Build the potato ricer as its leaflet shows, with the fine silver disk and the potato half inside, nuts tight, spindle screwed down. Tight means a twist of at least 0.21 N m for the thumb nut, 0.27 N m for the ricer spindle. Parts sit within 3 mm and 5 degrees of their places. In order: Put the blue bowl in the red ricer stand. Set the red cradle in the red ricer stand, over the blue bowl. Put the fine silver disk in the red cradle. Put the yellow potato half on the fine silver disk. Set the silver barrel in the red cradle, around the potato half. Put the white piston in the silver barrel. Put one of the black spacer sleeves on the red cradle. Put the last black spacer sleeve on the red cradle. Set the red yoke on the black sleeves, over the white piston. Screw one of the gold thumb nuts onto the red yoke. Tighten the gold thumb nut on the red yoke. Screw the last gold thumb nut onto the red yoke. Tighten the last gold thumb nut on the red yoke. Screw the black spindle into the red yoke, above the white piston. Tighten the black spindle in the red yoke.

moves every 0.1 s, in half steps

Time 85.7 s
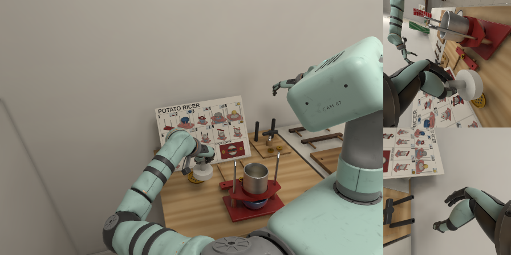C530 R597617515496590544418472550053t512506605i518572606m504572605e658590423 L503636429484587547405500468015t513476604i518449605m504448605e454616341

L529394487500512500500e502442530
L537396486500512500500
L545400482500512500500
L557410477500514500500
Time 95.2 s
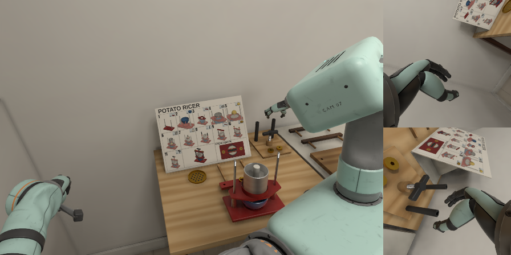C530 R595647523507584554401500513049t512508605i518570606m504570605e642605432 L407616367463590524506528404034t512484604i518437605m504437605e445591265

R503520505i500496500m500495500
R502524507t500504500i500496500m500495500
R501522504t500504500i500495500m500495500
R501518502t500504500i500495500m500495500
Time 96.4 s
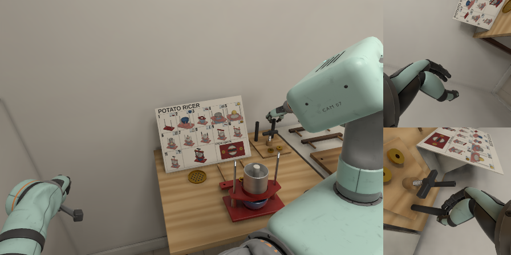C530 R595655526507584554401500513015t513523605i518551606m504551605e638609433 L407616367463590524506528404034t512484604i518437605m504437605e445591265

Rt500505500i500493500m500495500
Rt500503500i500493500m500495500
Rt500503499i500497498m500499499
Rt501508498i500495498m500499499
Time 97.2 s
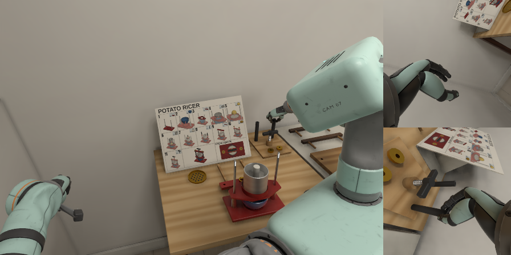C530 R595655526507584554401500513010t513526604i518547606m504549605e638609433 L407616367463590524506528404034t512484604i518437605m504437605e445591265

R501484496
R501476498
R501470498
R501468498
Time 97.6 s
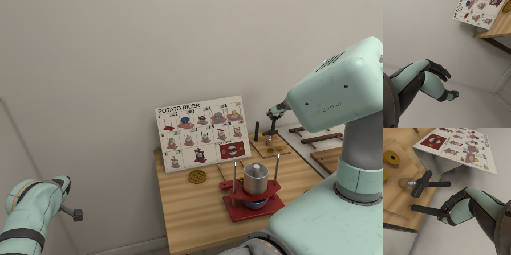C530 R595650526507584554401500513010t513525605i518547606m504549605e639607433 L407616367463590524506528404034t512484604i518437605m504437605e445591265

R501470498
R501480496
hold
hold
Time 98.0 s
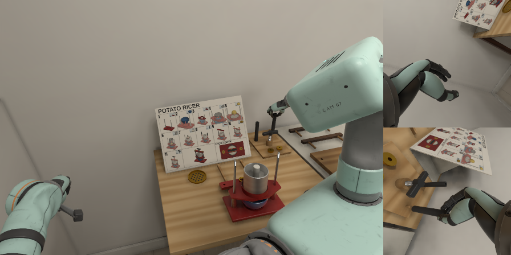C530 R595647526507584554401500513010t513525605i518547606m504549605e639605433 L407616367463590524506528404034t512484604i518437605m504437605e445591265

hold
R499472496500492500500
R497444489500482500500
R491428474500474500500
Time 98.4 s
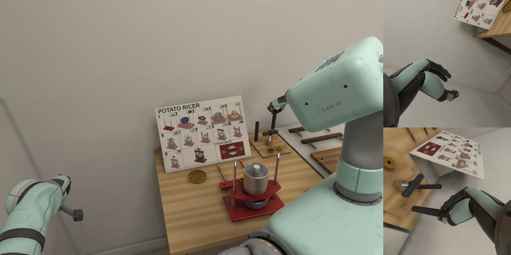C530 R594639524502584554400500503010t513525605i518547606m504549605e640602433 L407616367463590524506528404034t512484604i518437605m504437605e445591265

R481418459500468500500
R474420445498466499500
R467426434498468499500
R463434427498470499500
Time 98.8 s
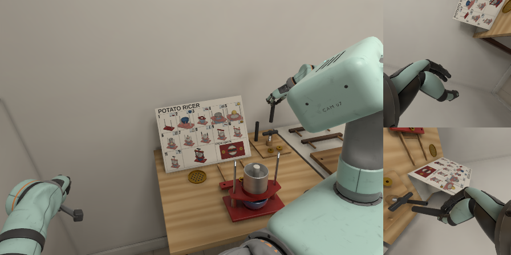C530 R587623512490584553402501479010t513525605i518547606m504549605e645594431 L407616367463590524506528404034t512484604i518437605m504437605e445591265

R460440422498472499500
R458444421498474499500
R457448419498474501500
R455452416498474501500
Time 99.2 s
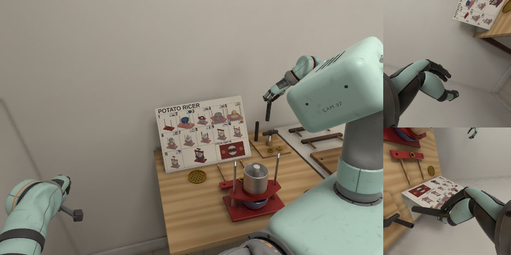C530 R577611494480584550408501460010t513525605i518547606m504549605e650589428 L407616367463590524506528404034t512484604i518437605m504437605e445591265

R454456414498474499500
R454460414500476500500
R452462413499476502500
R452464413498476501500
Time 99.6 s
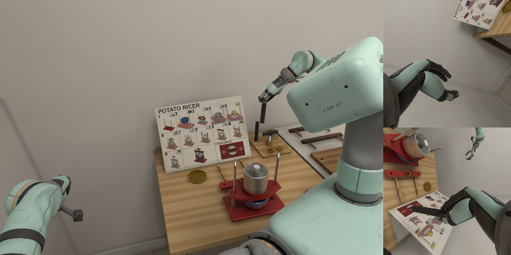C530 R567603475471584546417502445010t513525605i518547606m504549605e652585427 L407616367463590524506528404034t512484604i518437605m504437605e445591265

R452466413498476499500
R453468411498476499500
R453470411498476501500
R451474411498476501500
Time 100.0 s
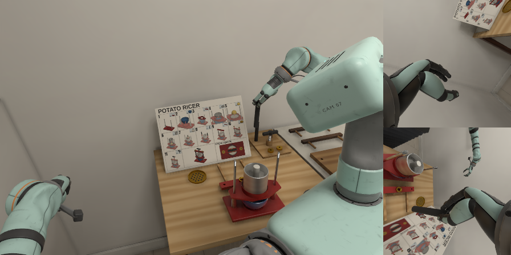C530 R556597456464585539428502431010t513525605i518547606m504549605e649583429 L407616367463590524506528404034t512484604i518437605m504437605e445591265

R451476411498474499500
R451478411500474500500
R451482409499474502500
R451484409498472501500
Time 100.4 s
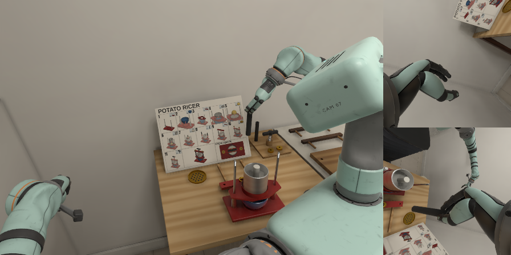C530 R544593436458585532443502418010t513525605i518547606m504549605e641583433 L407616367463590524506528404034t512484604i518437605m504437605e445591265

R451488411498470499500
R452494413500468500500
R457500419500466500500
R464508431498464501500
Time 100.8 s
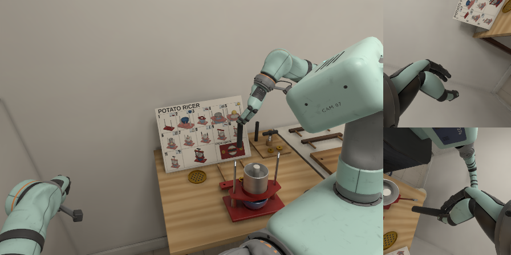C530 R534593417452585520465503406010t513525605i518547606m504549605e627584437 L407616367463590524506528404034t512484604i518437605m504437605e445591265

R472516446498464501500
R483522466500468500500
R493522481500474500500
R500514492499484502500
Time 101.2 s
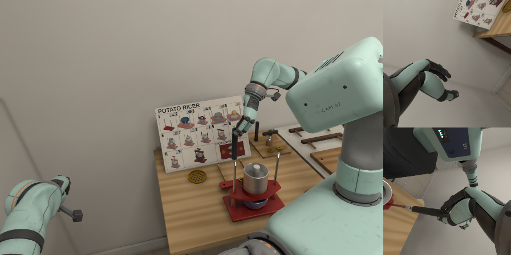C530 R530598410449585509487502401010t513525605i518547606m504549605e619587439 L407617367463590524506528404034t512484604i518437605m504437605e445591265

hold
R504498499500500500500
hold
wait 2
R504498501
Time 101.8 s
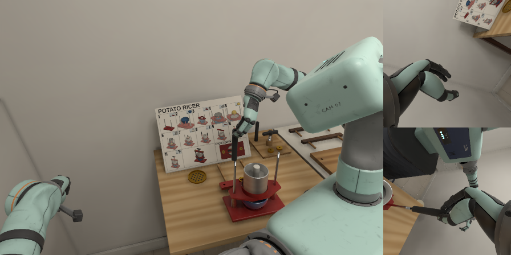C530 R530598410448585508488502401010t513525605i518547606m504549605e618588439 L407616367463590524506528404034t512484604i518437605m504437605e445591265

hold
R504496501
hold
hold
hold
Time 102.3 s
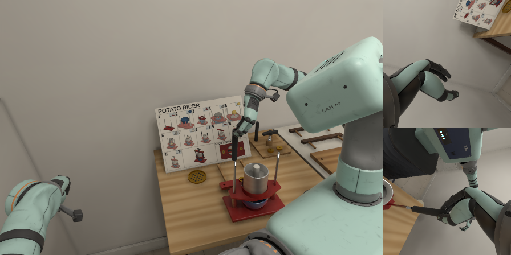C530 R530598410448585508488502401010t513525605i518547606m504549605e619588439 L407616367463590524506528404034t512484604i518437605m504437605e445591265

R506504502501500498500
R508508502
R506508500
R504508499
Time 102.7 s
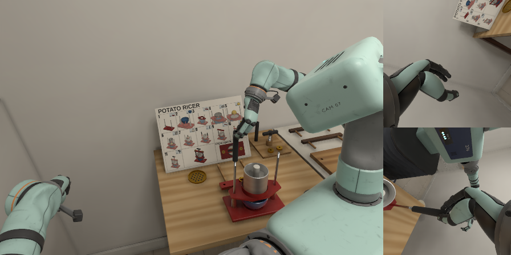C530 R531600411449586509488502401010t513525605i518547606m504549605e619588439 L407616367463590524506528404034t512484604i518437605m504437605e445591265

R502510499
R502508499
R502504499
hold
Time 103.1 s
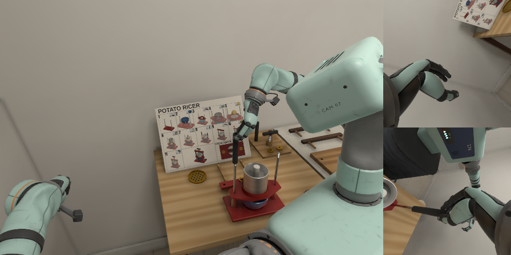C530 R530602411449586508488502401010t513525605i518547606m504549605e620589439 L407616367463590524506528404034t512484604i518437605m504437605e445591265

hold
hold
R504512499498500499500
R504530499
R502542499
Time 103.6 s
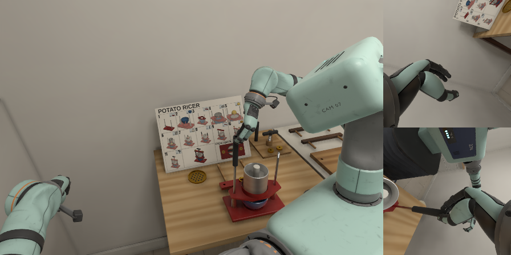C530 R530605411449586508488502401010t512525605i517547606m504549605e620591439 L407616367463590524506528404034t512484604i518437605m504437605e445591265

R502550499
R502554501
R504554499
R504552499
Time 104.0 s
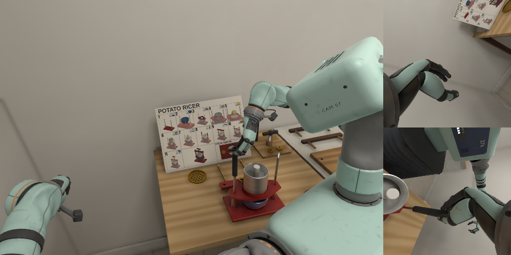C530 R530618411450586508488501401009t512525605i517546605m504549605e622598438 L407616367463590524506528404034t512484604i518437605m504437605e445591265

R502552499 L503496497
R502554499
R502552499
R502544499
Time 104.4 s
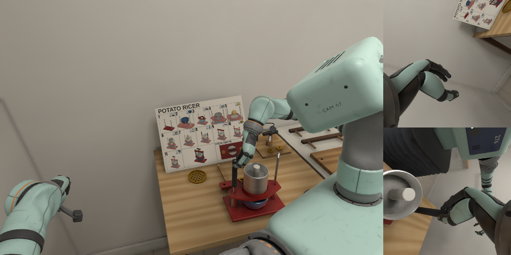C530 R531630411449586508488501401009t512525605i517546605m504549605e624604437 L407616367463590524506528404034t512484604i518437605m504437605e445591265

R502536501
R502524499
R502512499
R502504499
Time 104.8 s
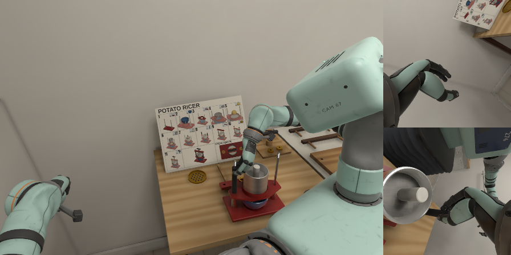C530 R531636411449586508488501401009t512526605i517546605m504549605e624607437 L407616367463590524506528404034t512484604i518437605m504437605e445591265

hold
R502498501
hold
Rt501509497i500495498m500497499
Rt500503500i500498500m500499500
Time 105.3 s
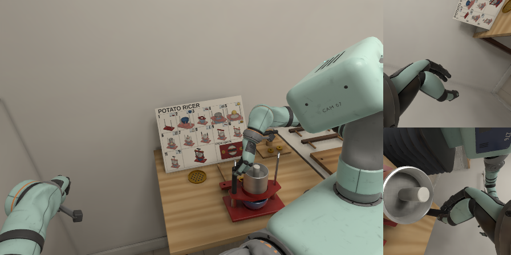C530 R531637411450586508488502401010t512526604i518546605m504549605e625607437 L407616367463590524506528404034t512484604i518437605m504437605e445591265

Rt500499500i500501500m500501500
R502498499t500499500m500501500
Rt500498500i500502500m500502500
Rt500498500i500502500m500502500
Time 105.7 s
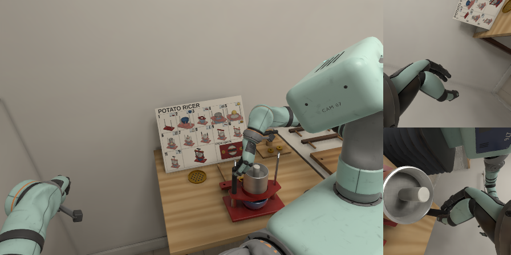C530 R531637411449586508488502401014t512523605i518548606m504551605e625607437 L407616367463590524506528404034t512484604i518437605m504437605e445591265

Rt500495500i500508500m500506500
Rt500493500i500512500m500509500
Rt500496500
hold
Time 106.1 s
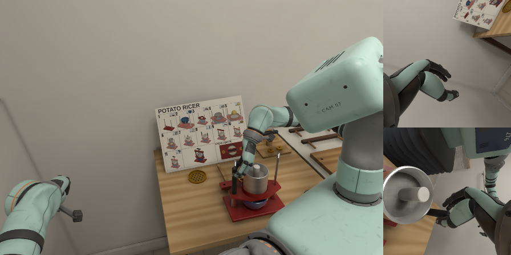C530 R530637411449586508488502401029t512518605i518560606m504560605e625607437 L407616367463590524506528404034t512484604i518437605m504437605e445591265

hold
hold
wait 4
R502478499t501496500i500504500m500504500
R502460499t501491500i500509500m500510500
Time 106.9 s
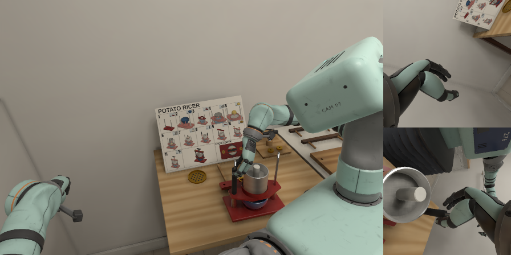C530 R531634411449586508488502401034t513516605i518563606m503563606e624606437 L407616367463590524506528404034t512484604i518437605m504437605e445591265

R502454499t500489500i500511500m500511500
R502452499
R502452501500504500500
R505454504500508500500
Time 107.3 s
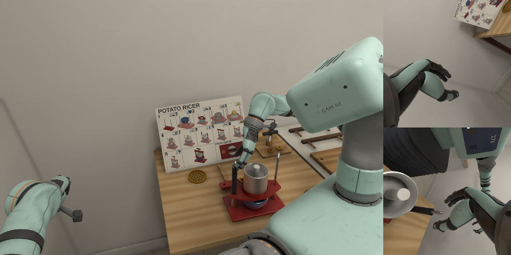C530 R531624411450586509485502401053t512507605i518572606m503572605e624601438 L407616367463590524506528404034t512484604i518437605m504437605e445591264

R512460516499520502500
R517468534499530502500
R528476556499534502500
R535482575499534502500
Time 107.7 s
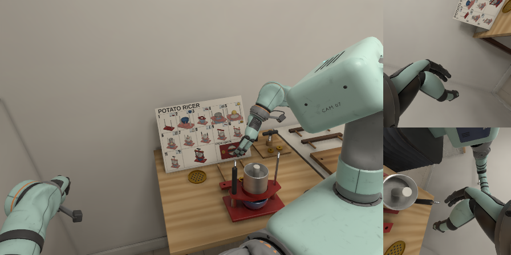C530 R535618421452586520464501407053t512506605i518572606m503572605e631597437 L407616367464590524506528404034t512484604i518437605m504437605e445591264

R539488588500532500500
R540494593500530500500
R540498593502526501500
R540502593502526501500
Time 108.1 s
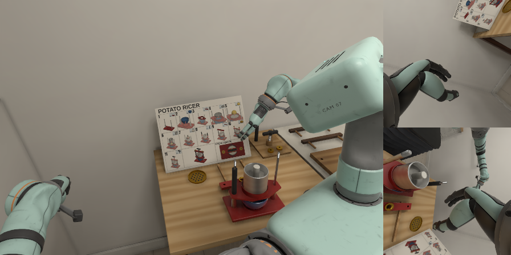C530 R543617442457585529444501417053t512506605i518572606m503572605e641595433 L407616367463590524506528404034t512484604i518437605m504437605e445591265

R540504593502526501500
R542506593502524501500
R542510593502522501500
R539512595502522501500
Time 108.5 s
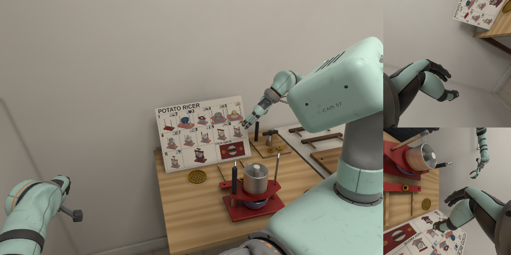C530 R552619464463585537430500428053t512506605i518572606m503572605e645594431 L407616367463590524506528404034t512484604i518437605m504437605e445591265

R538516592502524501500
R538518590502524501500
R538520590502524501500
R538522590502524499500
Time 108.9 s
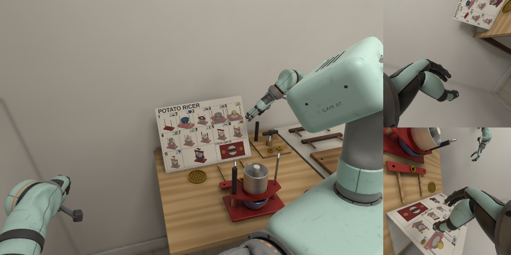C530 R561624485469585543419500442053t512506605i518572606m503572605e644596432 L407616367463590524506528404034t512484604i518437605m504437605e445591265

R537526590502524499500
R537530590502526501500
R535538587502528501500
R532544582502530499500
